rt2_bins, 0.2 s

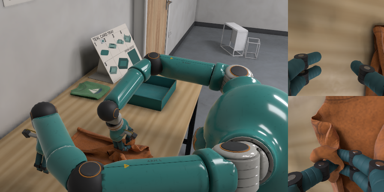R 449 -66 851, -14 -43 -89, 22 86 -45, 0, tips 0 -5 141, 12 7 144, -12 8 145. L 642 160 900, 19 -20 -96, 0 -98 21, 43, tips 0 31 146, 12 -30 147, -12 -30 147. Base. Camera 157 741 1548, 24 -84 -48, -96 -29 3

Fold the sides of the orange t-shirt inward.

0 128 134 121 120 127 115 255 128 128 128 128 128 128 128 128 128 128 128 128 128 128 128 168 128 128 128 128 128 128 128 128 128 128 128 128
